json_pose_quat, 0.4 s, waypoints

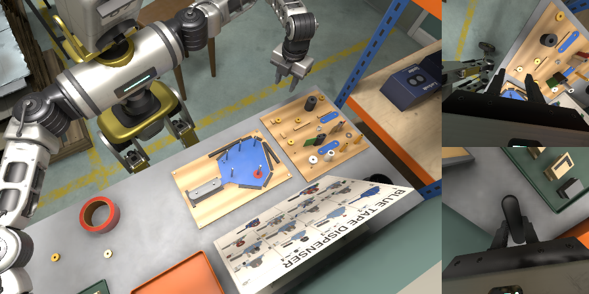R 555 -460 868, 0 0 -100, -72 69 0, 29. L 289 390 1005, 0 0 -100, 99 17 0, 42. Base. Camera 598 -114 1659, -37 27 -89, 65 76 -3
{"right": {"position": [0.555, -0.460, 0.868], "rotation": [0.001, 0.393, -0.919, 0.000], "gripper": 0.029}, "left": {"position": [0.289, 0.390, 1.005], "rotation": [0.001, 0.644, 0.765, 0.000], "gripper": 0.042}, "base": [0.000, 0.000, 0.000]}

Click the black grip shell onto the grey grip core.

{"right": {"position": [0.546, -0.427, 0.940], "rotation": [0.018, 0.400, -0.916, -0.005], "gripper": 0.018}, "base": [0.000, 0.000, 0.001]}
